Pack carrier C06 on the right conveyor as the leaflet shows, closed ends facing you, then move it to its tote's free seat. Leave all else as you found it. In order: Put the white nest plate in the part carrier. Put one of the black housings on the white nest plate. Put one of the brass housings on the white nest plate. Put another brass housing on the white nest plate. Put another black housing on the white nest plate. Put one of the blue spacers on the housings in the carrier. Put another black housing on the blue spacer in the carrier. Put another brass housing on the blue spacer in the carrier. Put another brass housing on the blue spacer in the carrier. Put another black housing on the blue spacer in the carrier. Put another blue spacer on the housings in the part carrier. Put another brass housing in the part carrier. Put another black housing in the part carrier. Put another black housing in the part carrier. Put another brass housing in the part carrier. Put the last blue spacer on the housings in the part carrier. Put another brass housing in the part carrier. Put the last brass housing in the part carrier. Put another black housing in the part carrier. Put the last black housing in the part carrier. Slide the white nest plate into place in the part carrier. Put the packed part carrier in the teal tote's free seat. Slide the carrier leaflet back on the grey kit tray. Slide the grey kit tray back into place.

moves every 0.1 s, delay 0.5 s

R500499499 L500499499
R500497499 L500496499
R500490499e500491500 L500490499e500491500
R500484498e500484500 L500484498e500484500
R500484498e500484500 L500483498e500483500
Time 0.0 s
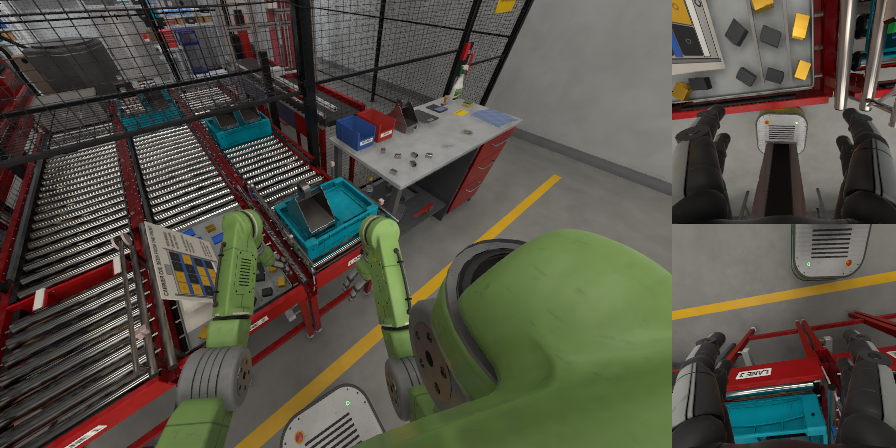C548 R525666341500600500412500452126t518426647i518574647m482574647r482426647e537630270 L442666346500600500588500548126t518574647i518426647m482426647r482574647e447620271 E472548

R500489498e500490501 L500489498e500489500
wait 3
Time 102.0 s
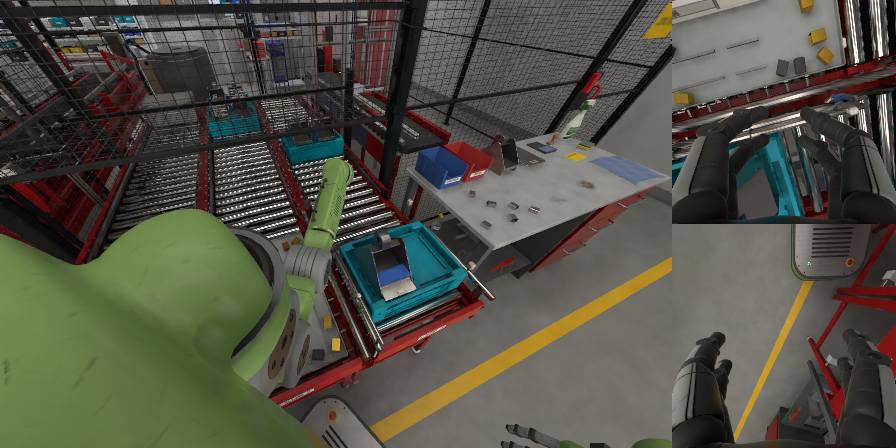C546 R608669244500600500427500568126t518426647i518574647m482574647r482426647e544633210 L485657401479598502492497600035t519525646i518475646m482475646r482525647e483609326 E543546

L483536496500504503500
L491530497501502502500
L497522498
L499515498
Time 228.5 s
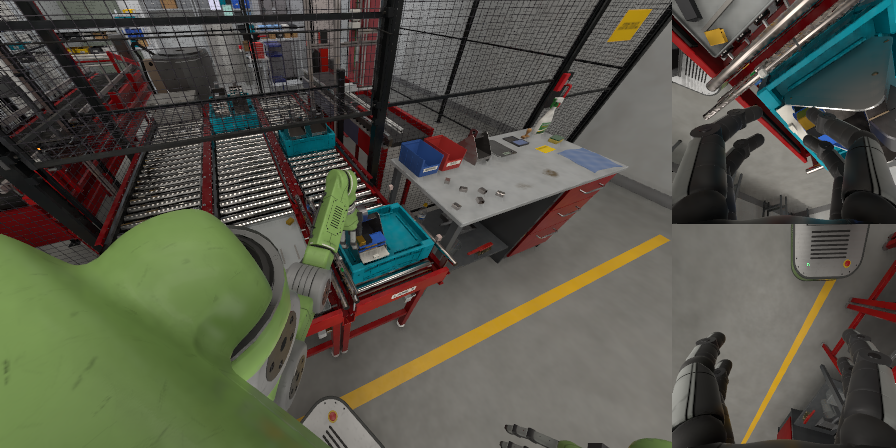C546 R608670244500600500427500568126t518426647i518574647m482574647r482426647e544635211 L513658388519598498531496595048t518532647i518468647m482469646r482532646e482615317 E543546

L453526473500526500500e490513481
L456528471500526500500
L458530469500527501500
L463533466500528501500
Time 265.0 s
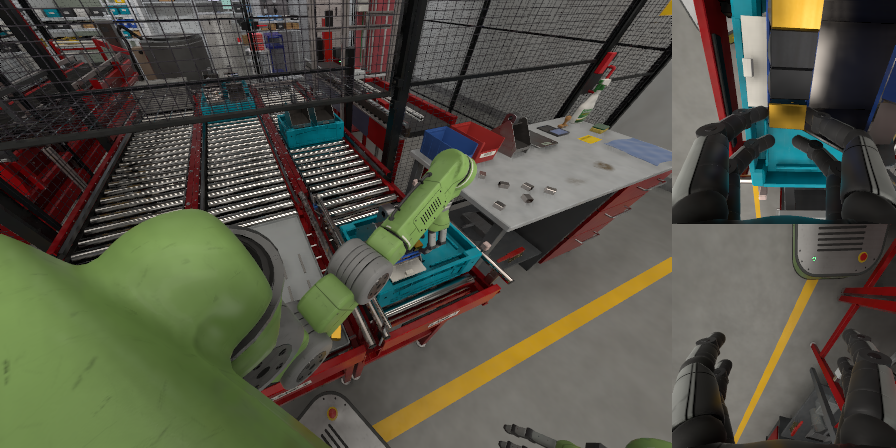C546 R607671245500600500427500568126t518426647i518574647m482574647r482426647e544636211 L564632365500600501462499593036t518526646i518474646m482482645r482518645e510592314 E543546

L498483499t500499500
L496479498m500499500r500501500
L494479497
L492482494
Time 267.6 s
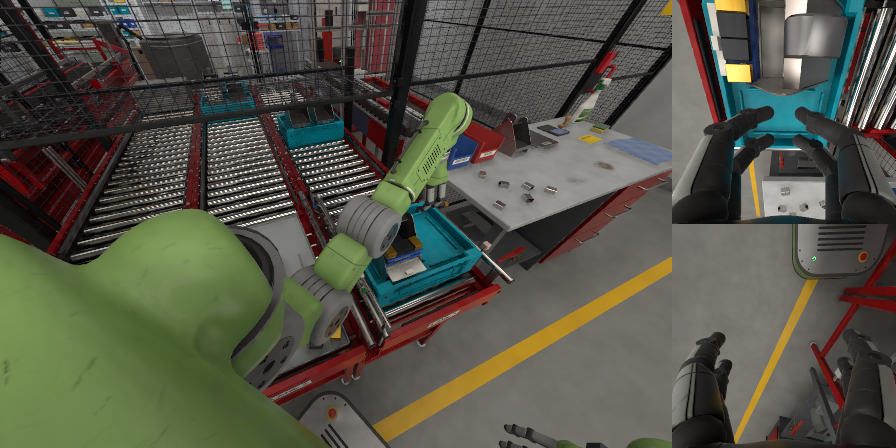C546 R607671245500600500427500568126t518426647i518574647m482574647r482426647e544636211 L564609389506600505462498592022t518520646i518481646m482481646r482519646e515576331 E543546

L441504518t500498500i500502500m500502500r500498500
L440505513501499499500t500497499i500505499m500505499r500495499
L439506509t500499500i500501500m500501500r500499500
L439506506i500498501m500498501r500502501
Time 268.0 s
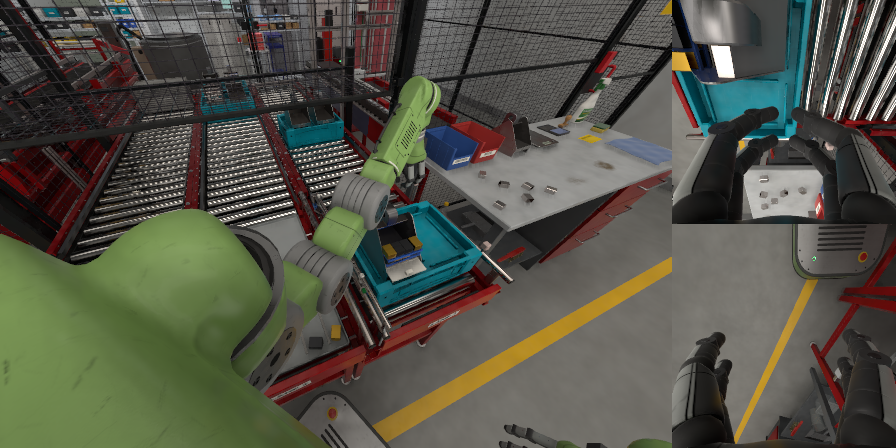C546 R607671244500600500427500568126t518426647i518574647m482574647r482426647e544636210 L556606409511599508461497592013t518515645i518486645m482486645r482514645e509573344 E543546

L439506504500499501500
L439507503
L439508502499499501500
L440508501
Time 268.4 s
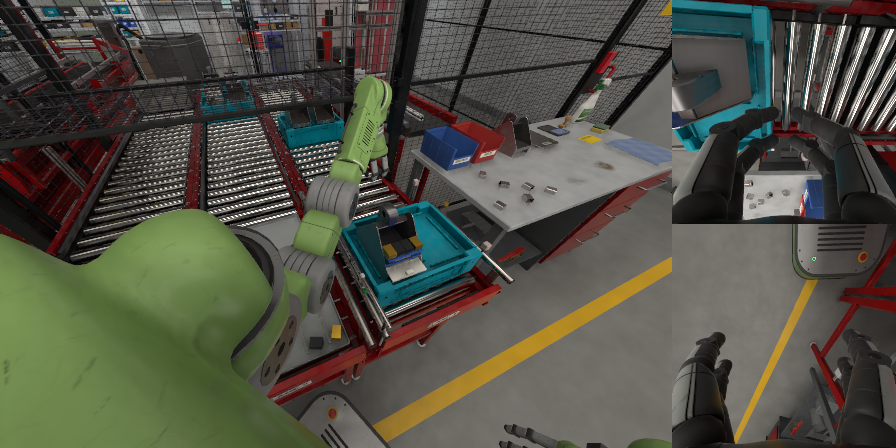C546 R607670244500600500427500568126t518426647i518574647m482574647r482426647e544636210 L531608420514598511460496592012t518515646i518486646m482486646r482514646e496578347 E543546

L440509499499499502500
L439510497499499502500
L440511495499499502500
L441512494499499502500e474501496
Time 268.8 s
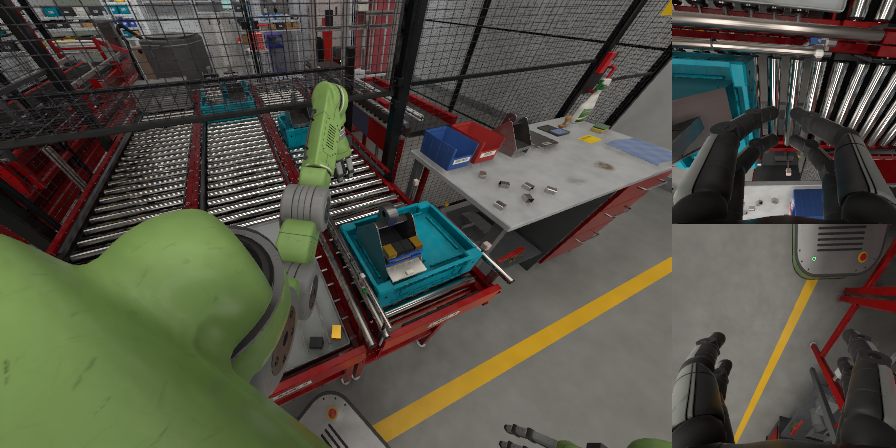C546 R608670244500600500427500568126t518426647i518574647m482574647r482426647e544636210 L504611423514598512459495591012t518514646i518486647m482486647r482514646e481581346 E543546

L441513492499499502500e474500496
L442514491499499502500
L443515489498499503500
L443516487498499503500
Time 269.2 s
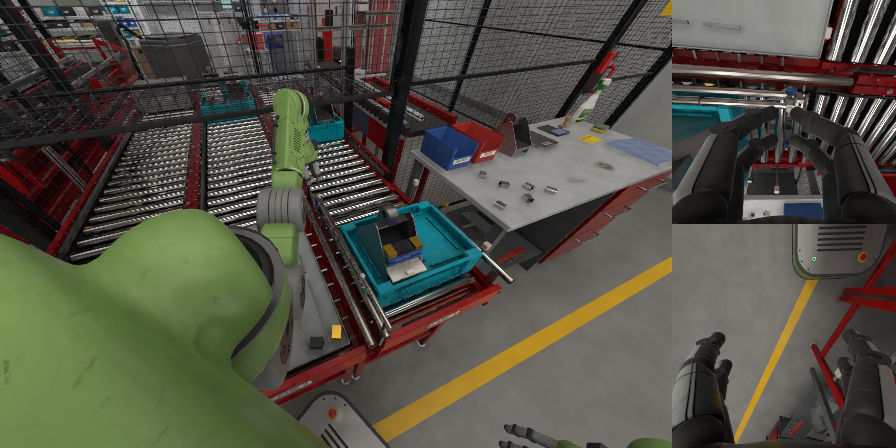C546 R608670244500600500427500568126t518426647i518574647m482574647r482426647e544636210 L474616423513599510458496591012t518514646i518486647m482486647r482515647e469583345 E543546

L444517484498499503500
L444518483498500504500
L445519483498500504500
L446519483498499503500
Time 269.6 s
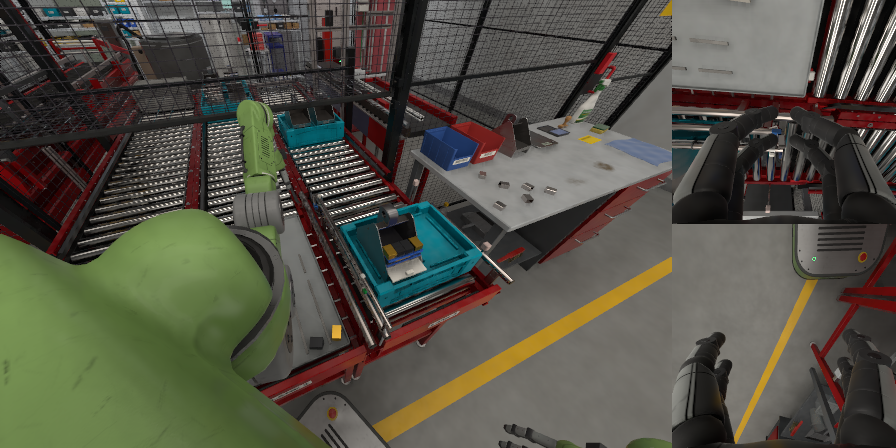C546 R608671245500600500427500568126t518426647i518574647m482574647r482426647e545636211 L447623421510599508457497590012t518514646i518486647m482486647r482515647e457584344 E543546

L450519483498499503500
L454519485498499503500
L462517488499499503500
L472515490
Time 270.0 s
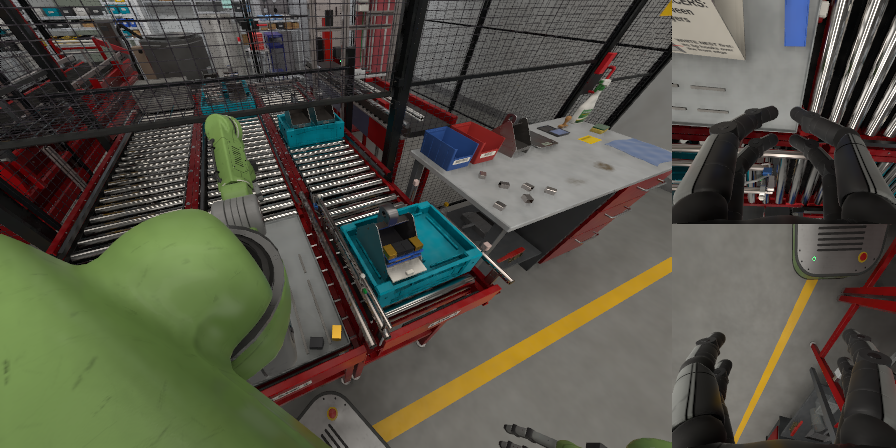C546 R608671245500600500427500568126t518426647i518574647m482574647r482426647e545636211 L422631415506600505456498590013t518514646i518486647m482485647r482515647e446586342 E543546

L484514493500500502500
L493511497
L498506499
hold
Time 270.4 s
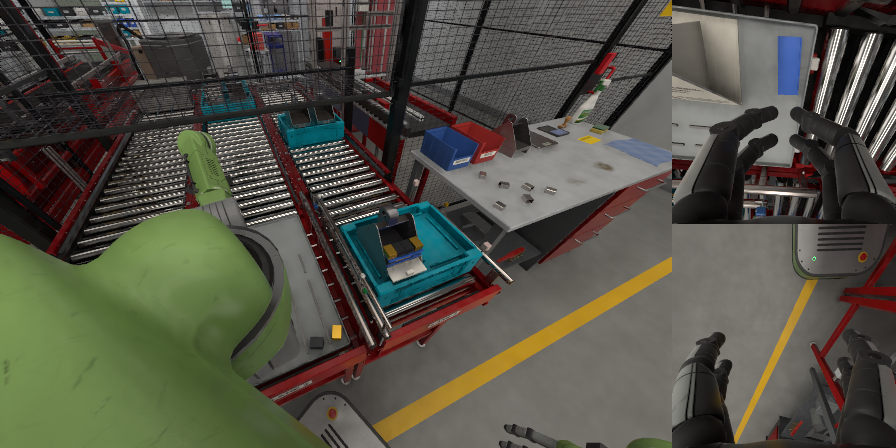C546 R608671245500600500427500568126t518426647i518574647m482574647r482426647e545636211 L399640408503600501455500589013t518514646i518486647m482485647r482515647e436587341 E543546

hold
hold
hold
L501499498
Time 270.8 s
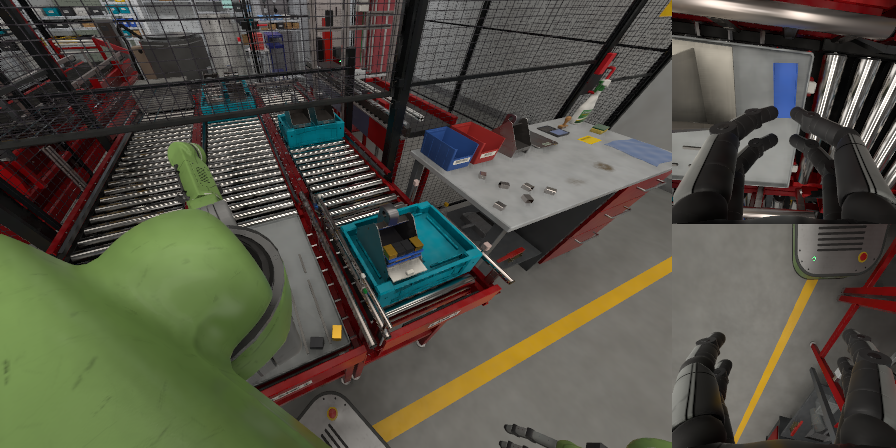C546 R608671245500600500427500568126t518426647i518574647m482574647r482426647e545636211 L391646405501600500455500589013t518514646i518486647m482485647r482515647e432589340 E543546

L501499497
L501498498
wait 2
L500499498
hold
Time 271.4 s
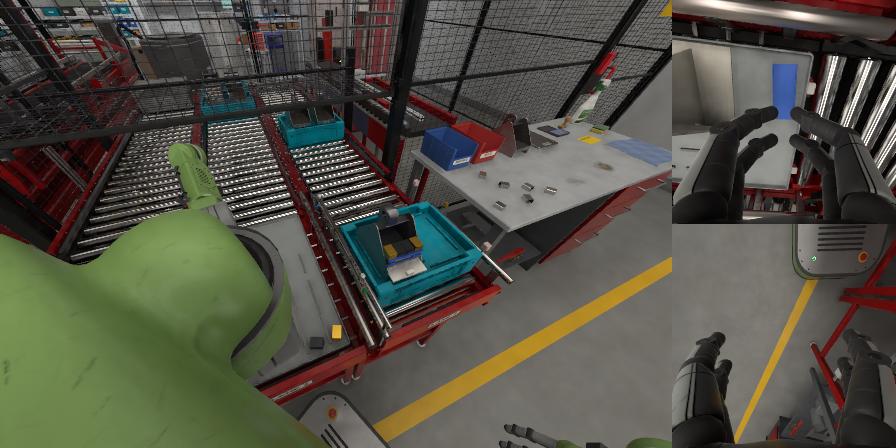C546 R608671245500600500427500568126t518426647i518574647m482574647r482426647e545636211 L391647405500600500455500589013t518514646i518486647m482485647r482515647e432590340 E543546

R500505499e500505500 L500504498e499504501
R500513499e499512500 L500512498e500510501
R500519499e499517499 L501518499e500515500
R500519499e499517500 L500518499e500517501
R500517499e500517500 L500517499e500517501
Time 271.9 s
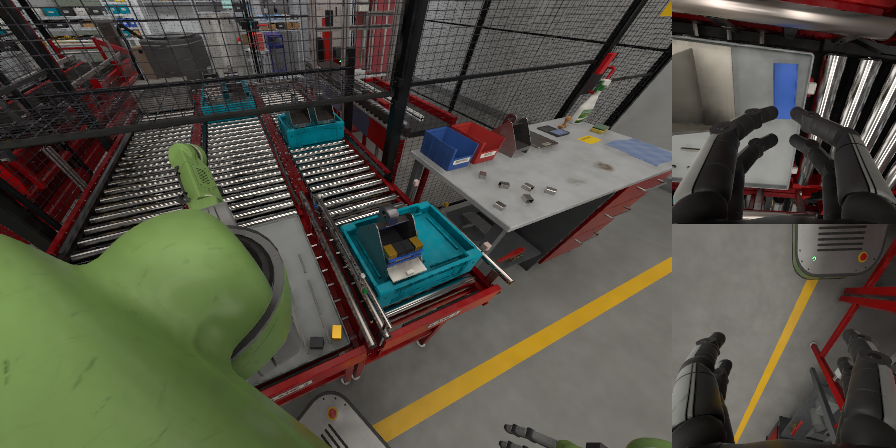C546 R608671245500600500427500568126t518426647i518574647m482574647r482426647e545636211 L391647405500600500455500589013t518514646i518486647m482485647r482515647e432590340 E543546

R500516498e500517500 L500515498e500517500
R500512498e501514501 L500511498e499515501
Re501507501 Le499508501
hold
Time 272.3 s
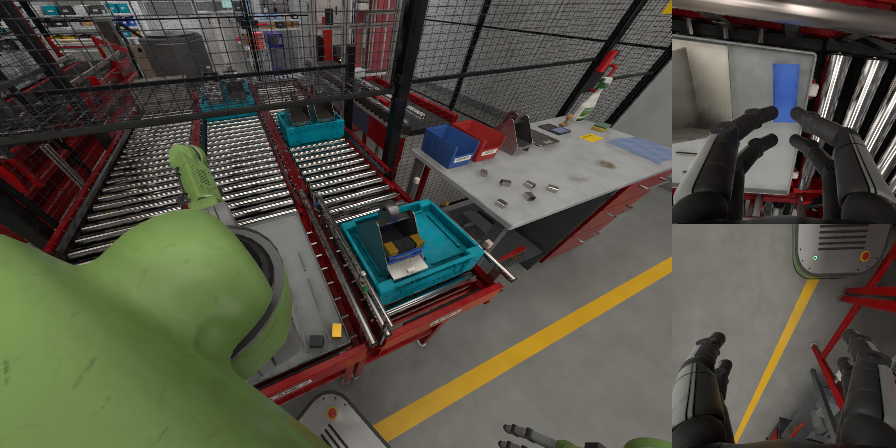C546 R608672245500600500427500568126t518426647i518574647m482574647r482426647e545637211 L391648405500600500455500589013t518514646i518486647m482485647r482515647e432590340 E543546

hold
hold
hold
L497506498
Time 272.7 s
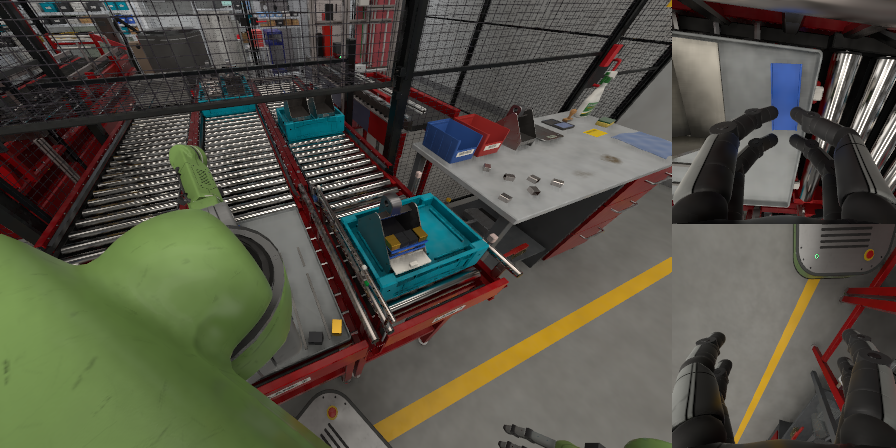C546 R608671244500600500427500568126t518426647i518574647m482574647r482426647e545636211 L391648405500600500455500589013t518514646i518486647m482485647r482515647e432590340 E543546

L494512497
L495512498
R500500499 L498508498
L499504498
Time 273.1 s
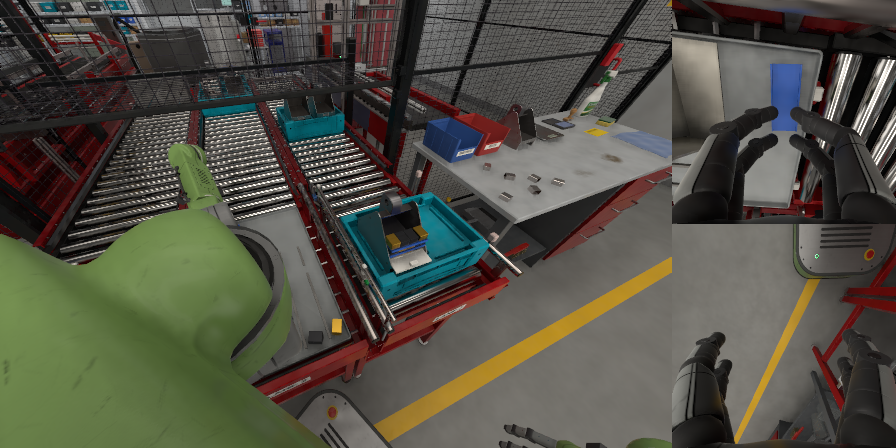C546 R608671244500600500427500568126t518426647i518574647m482574647r482426647e545636211 L391647405500600500455500589013t518514646i518486647m482485647r482515647e432590340 E543546

L500501498
hold
hold
L500499499
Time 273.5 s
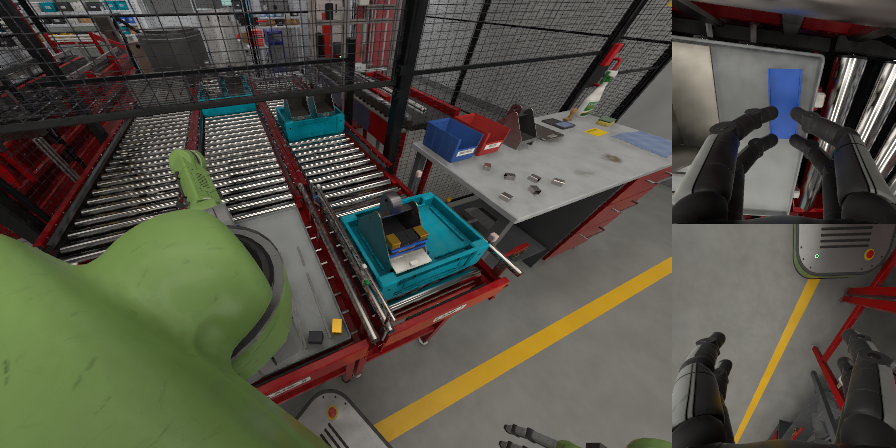C546 R608671244500600500427500568126t518426647i518574647m482574647r482426647e545636211 L389651405500600500455500589013t518514646i518486647m482485647r482515647e431591340 E543546

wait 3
L500507499
L500515499499500501500
L500519498
L500519499500500500500
L500515499
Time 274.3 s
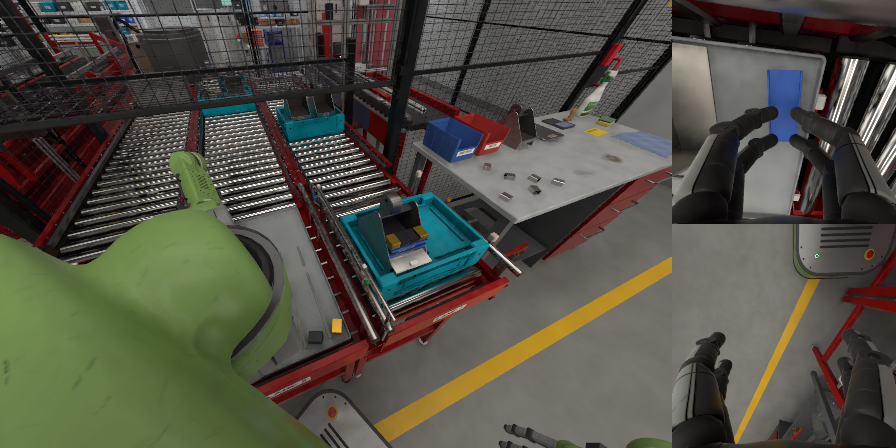C546 R608671245500600500427500568126t518426647i518574647m482574647r482426647e545636211 L389653404500600500455500589013t518514646i518486647m482485647r482515647e431592340 E543546

L500508498
L503502497
L506501496
L510501495
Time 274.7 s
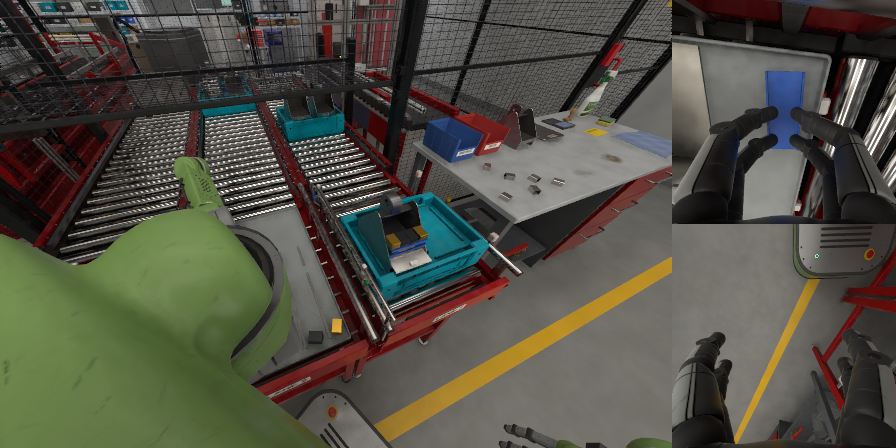C546 R608671245500600500427500568126t518426647i518574647m482574647r482426647e545636211 L389659404500600499455501589013t518514646i518486647m482485647r482515647e431594340 E543546

L512501494
L511501494
L508500495
L504499497
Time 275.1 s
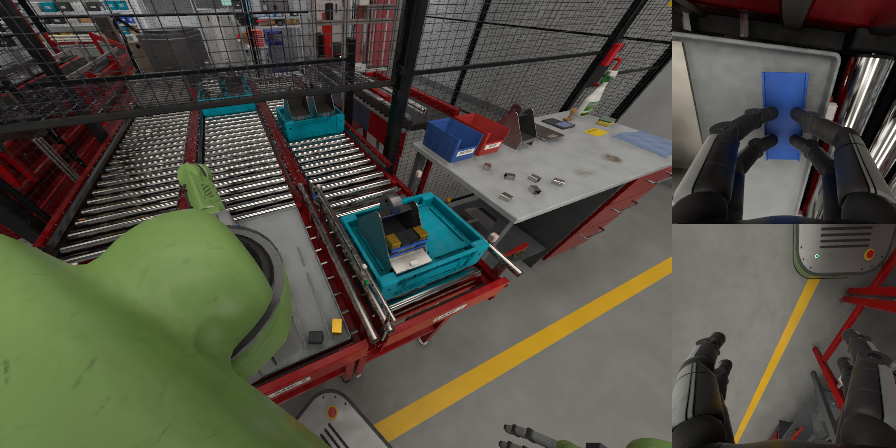C546 R608671244500600500427500568126t518426647i518574647m482574647r482426647e545636211 L389663404500600499455500589013t518514646i518486647m482486647r482515647e431597340 E543546

L502496498
L501488498
L501479499
L504474500
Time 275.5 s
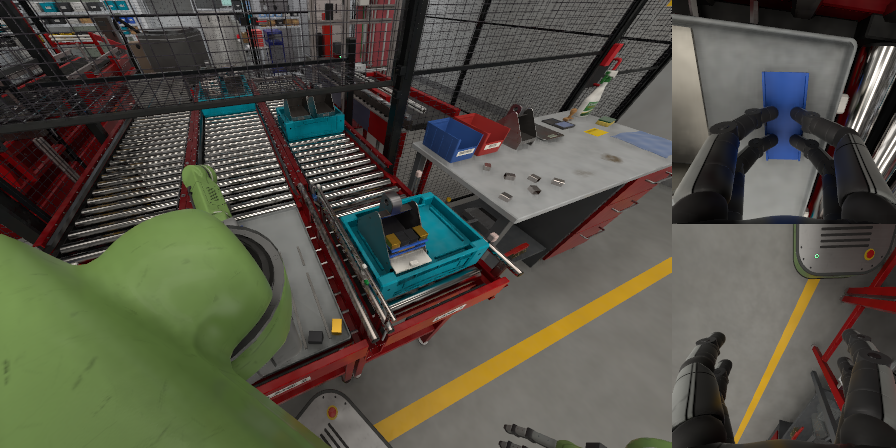C546 R608671245500600500427500568126t518426647i518574647m482574647r482426647e545636211 L393663403500600500455500589012t518514646i518486647m482486647r482515647e434600337 E543546

L507473501
L508477502
L509482503t500503500i500497500m500497500r500503500
L506491502t500509500i500491500m500491500r500508500
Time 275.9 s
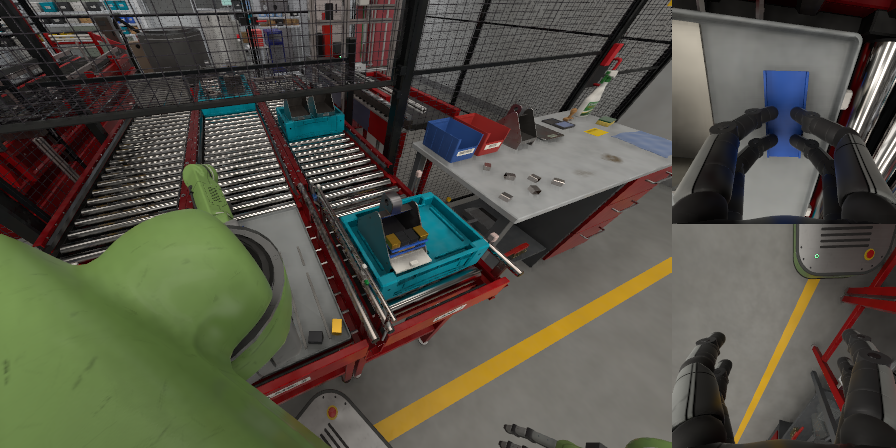C546 R608671244500600500427500568126t518426647i518574647m482574647r482426647e545636211 L395661402500600500455500589013t518514646i518486647m482485647r482515647e435600337 E543546

L502499500t500514500i500486500m500486500r500513500
Lt500517500i500483500m500483500r500517500
Lt500514500i500486500m500486500r500515500
hold
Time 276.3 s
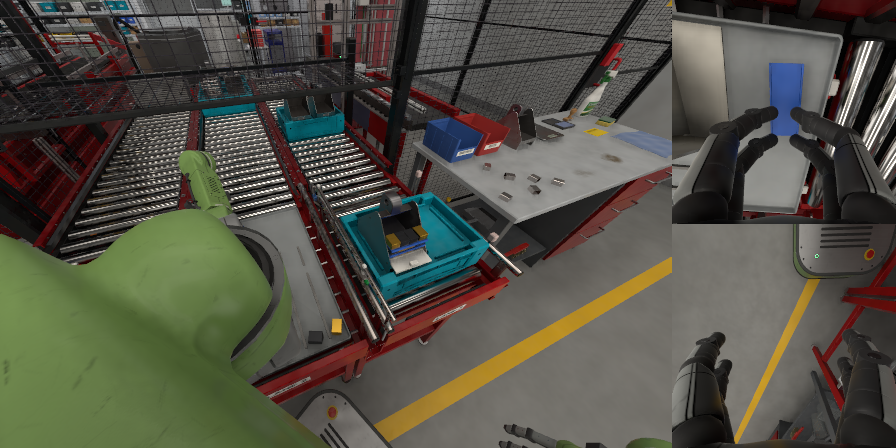C546 R608671245500600500427500568126t518426647i518574647m482574647r482426647e545636211 L397650403499600500455500589013t518514646i518486647m482485647r482515647e436596337 E543546

hold
Li500498500
R500496499e500495500 L500495498m500499500e500495500
R500490499e500489500 L500489498e500489500
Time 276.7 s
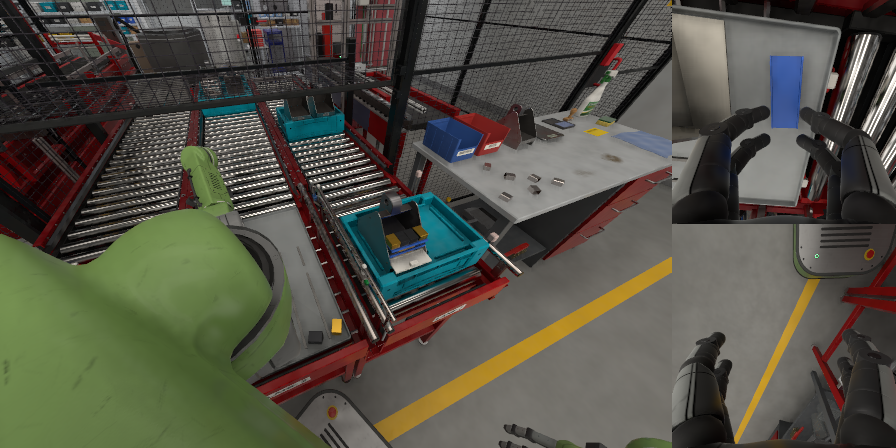C546 R608671245500600500427500568126t518426647i518574647m482574647r482426647e545636211 L399649404500600499455500589033t518525646i518476647m482476647r482523647e437595338 E543546

R500483499e500483500 L500482499e500483500
R500478499e500478500 L500477499e500478500
R500473498e500474500 L500472499e500474500
R500473498e500473500 L500472498e500475500
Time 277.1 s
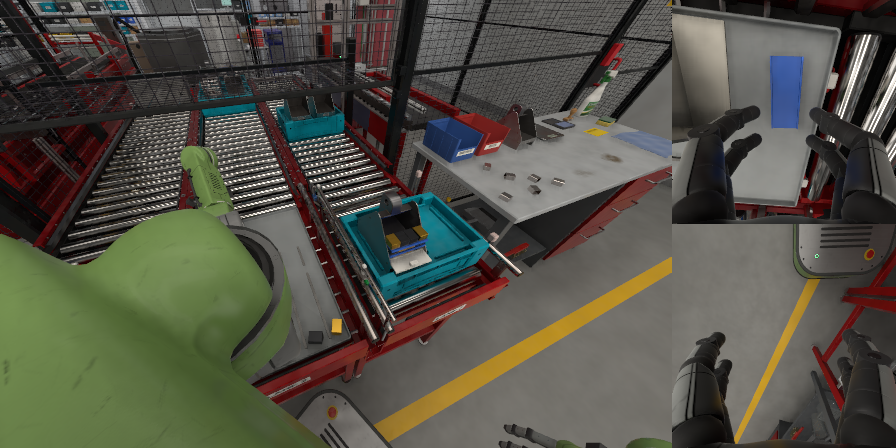C546 R608671245500600500427500568126t518426647i518574647m482574647r482426647e545636211 L399649404500600499455500589055t518536646i518465647m482465647r482536647e437595338 E543546

R500475499e500475500 L500474498e500477500
R500477499e500477500 L500476498e500477500
R501477499e500478500 L501477499e500477500
R500479499e500479500 L501478499e500478500
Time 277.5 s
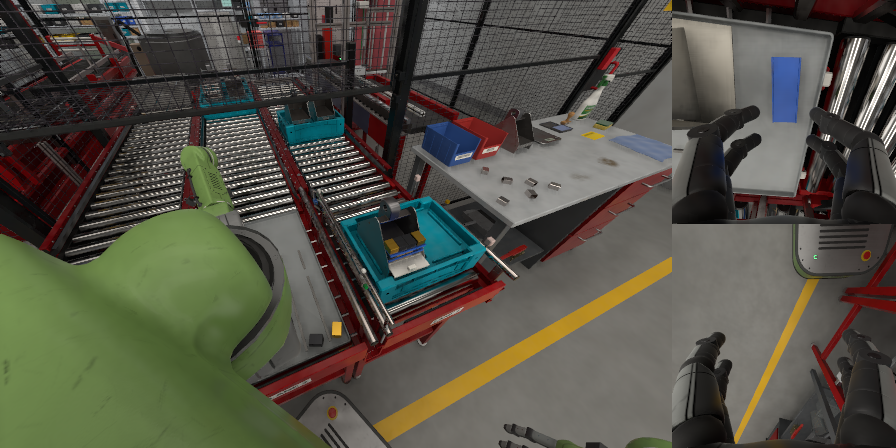C546 R608671245500600500427500568126t518426647i518574647m482574647r482426647e545635211 L399649404500600499455500589055t518536646i518465647m482465647r482536647e437593338 E543546

R500480499e500480500 L500479499e500479500
R500480499e500480500 L500479498e500480500
R500480499e500480500 L500479498e500480500
R500484498e499483500 L500483498e500482500
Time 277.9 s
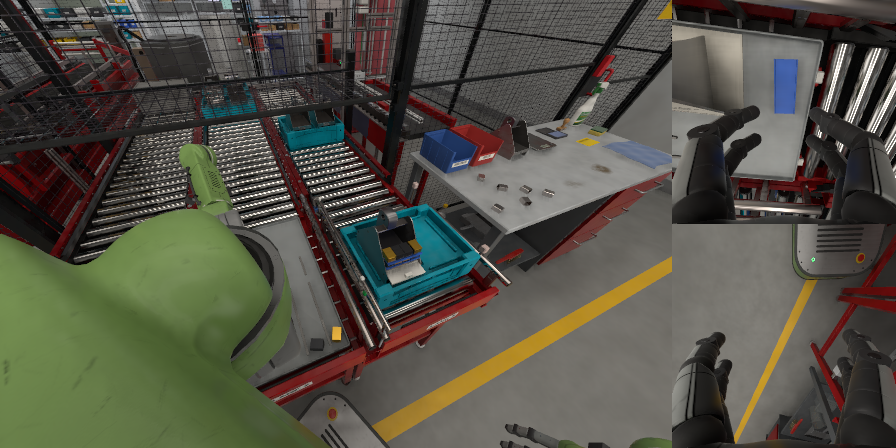C546 R608669245500600500427500568126t518426647i518574647m482574647r482426647e545635211 L398647404500600499455500589055t518536646i518465647m482465647r482536647e437594338 E543546

R500491498e499489499 L500490499e500488500
Re500496500
hold
hold
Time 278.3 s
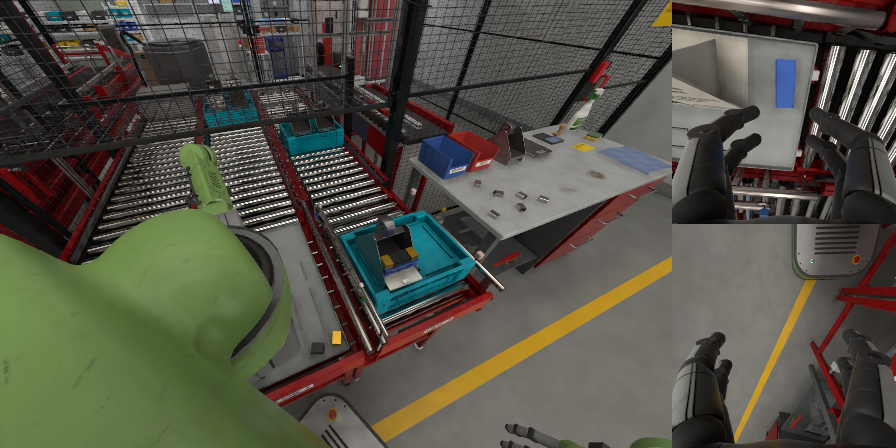C546 R608669245500600500427500568126t518426647i518574647m482574647r482426647e545635211 L399647404500600499455500589055t518536646i518465647m482465647r482536647e437594338 E543546

R500499499e500499500 L500498498e500499499
hold
L501504498
L502515498
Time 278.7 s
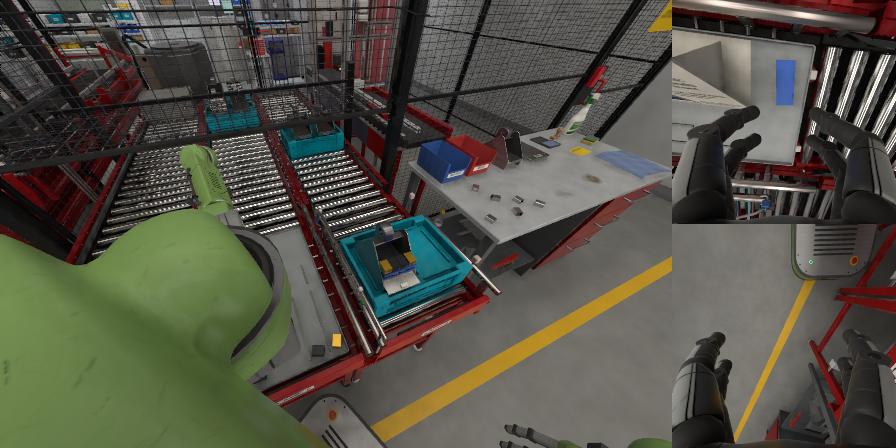C546 R608670245500600500427500568126t518426647i518574647m482574647r482426647e545635211 L399648404500600499455500589055t518536646i518465647m482465647r482536647e437594338 E543546

L502527499
L502535500501500500500
L502539500
L501541500
